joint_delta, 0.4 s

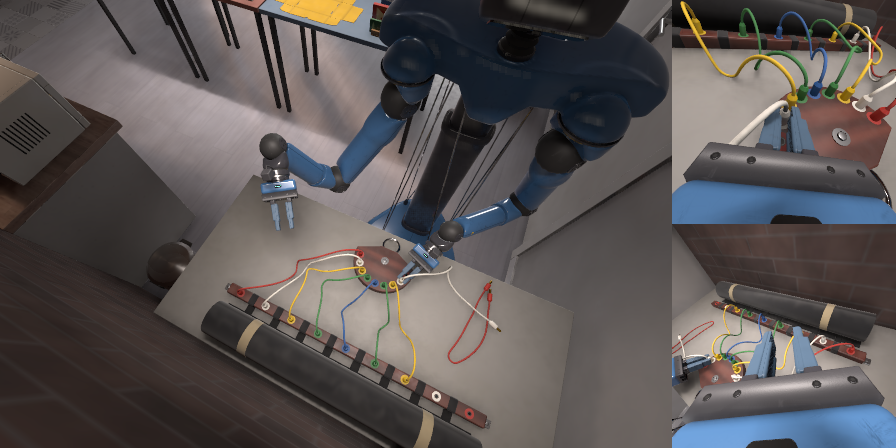R joints 45 25 125 69 -107 149, 513 -370 306, 74 52 -42, 57 -82 0, 27. L joints -40 -23 126 -24 -41 -153, 424 1 50, 84 -36 -41, -39 -92 1, 14. Torso joints 611. Base. Camera 774 -72 1080, -38 -20 -90, -44 90 -1

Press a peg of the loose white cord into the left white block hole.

R499502499500500501500 L487503492478478527486 T499 B500500500
